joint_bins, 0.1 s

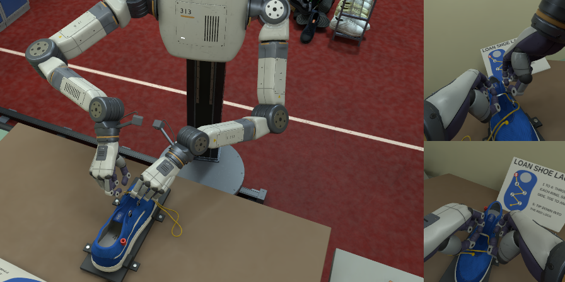R joints 68 44 -73 102 -140 61 -97, 651 -140 997, 18 36 -91, 97 -24 10, 5, tips 17 33 106, 18 62 108, 7 43 74, -10 40 66, -21 39 59. L joints 41 8 -46 87 13 -38 44, 664 -104 991, 37 -54 -75, -82 19 -54, 0, tips 17 -36 107, 19 -50 109, 7 -45 63, -10 -43 56, -22 -42 51. Torso joints 730. Base. Camera 1253 139 1945, -65 -5 -76, -12 99 4

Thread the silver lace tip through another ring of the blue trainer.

129 126 127 126 129 128 126 12 128 128 128 128 128 128 128 128 128 128 128 128 128 128 128 128 128 128 128 128 128 128 0 128 128 128 128 128 128 128 128 128 128 128 128 128 128 128 128 128 128 128
